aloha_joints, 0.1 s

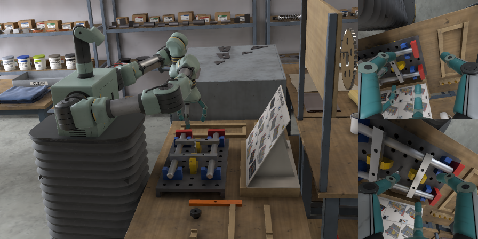R joints 97 -1 -82 90 -122 119 145, 421 98 200, -1 3 -100, 4 100 3, 87, tips 0 -51 147, 45 25 146, -45 26 147. L joints 100 55 -68 128 -121 141 134, 352 247 262, 0 0 -100, -34 94 0, 103, tips 0 60 147, 52 -30 146, -51 -30 147. Torso joints 279. Base. Camera 769 -1610 867, -21 91 -35, 98 20 -7
[1.741, 0.956, -1.185, 2.233, -2.105, 2.458, 2.334, 0.73, 0.000, 0.060, 0.147, 0.052, -0.030, 0.146, -0.051, -0.030, 0.147, 1.700, -0.021, -1.425, 1.576, -2.136, 2.077, 2.526, 0.61, 0.000, -0.051, 0.147, 0.045, 0.025, 0.146, -0.045, 0.026, 0.147, 0.279, 0.000, 0.000, 0.000]

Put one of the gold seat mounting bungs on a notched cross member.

[1.741, 0.957, -1.186, 2.231, -2.105, 2.457, 2.331, 0.73, 0.000, 0.059, 0.147, 0.051, -0.030, 0.146, -0.051, -0.031, 0.147, 1.700, -0.022, -1.426, 1.573, -2.136, 2.077, 2.524, 0.61, 0.000, -0.051, 0.147, 0.044, 0.026, 0.146, -0.045, 0.026, 0.147, 0.279, -0.005, 0.042, -0.084]
